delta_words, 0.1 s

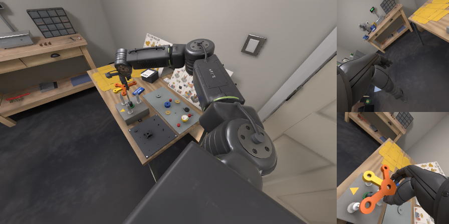R -240 380 533, 0 100 0, -51 0 86, 37, tips 12 12 104, 20 64 106, 5 60 105, -9 35 47, -18 35 43. L -467 252 71, 0 100 0, 74 0 -67, 81, tips 13 10 103, 18 -89 104, 3 -90 105, -11 -90 102, -24 -88 86. Base. Head -48 49. Camera 593, 0 75 66, 100 0 0

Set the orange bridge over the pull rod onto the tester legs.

R left 4 down 11 near 4 tipaway 0 close 15t502523495i499487498m500489497r500500500l500500500 L right 0 tipaway 0 B500500500 E500500
